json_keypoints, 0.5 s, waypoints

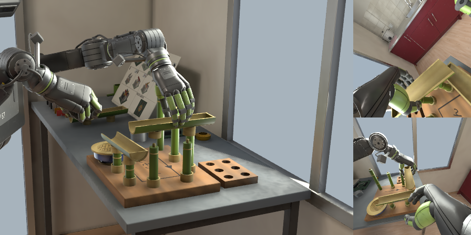R 384 -258 246, -4 64 -77, 100 6 0, 34, tips 15 22 125, 24 71 126, 6 71 126, -10 40 66, -21 39 59. L 603 -150 210, 19 9 -98, -47 88 -1, 46, tips 15 -14 124, 21 -75 125, 4 -76 126, -13 -73 122, -28 -71 109. Base. Camera 699 -1471 582, -6 96 -27, 100 7 2
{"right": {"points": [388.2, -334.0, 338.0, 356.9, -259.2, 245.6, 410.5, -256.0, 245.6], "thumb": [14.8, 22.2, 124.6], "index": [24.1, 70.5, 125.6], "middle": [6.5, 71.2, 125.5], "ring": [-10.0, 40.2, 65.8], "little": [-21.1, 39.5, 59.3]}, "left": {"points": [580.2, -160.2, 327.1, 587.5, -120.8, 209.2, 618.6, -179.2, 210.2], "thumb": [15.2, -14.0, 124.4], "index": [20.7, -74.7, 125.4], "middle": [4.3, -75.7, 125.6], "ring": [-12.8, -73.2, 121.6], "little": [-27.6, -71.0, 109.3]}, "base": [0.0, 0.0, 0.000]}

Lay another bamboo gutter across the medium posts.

{"right": {"points": [388.3, -333.9, 337.8, 357.0, -259.1, 245.5, 410.6, -255.9, 245.5], "thumb": [14.7, 22.0, 124.5], "index": [24.1, 70.6, 125.6], "middle": [5.9, 71.3, 125.4], "ring": [-10.1, 40.2, 65.6], "little": [-21.5, 39.5, 59.2]}, "left": {"points": [572.1, -166.1, 309.2, 587.1, -131.4, 192.4, 611.9, -176.7, 193.5], "thumb": [15.6, -26.1, 123.3], "index": [21.1, -67.9, 124.4], "middle": [3.7, -70.6, 124.3], "ring": [-12.7, -72.6, 121.6], "little": [-27.6, -70.8, 109.3]}, "base": [0.1, -0.1, 0.000]}
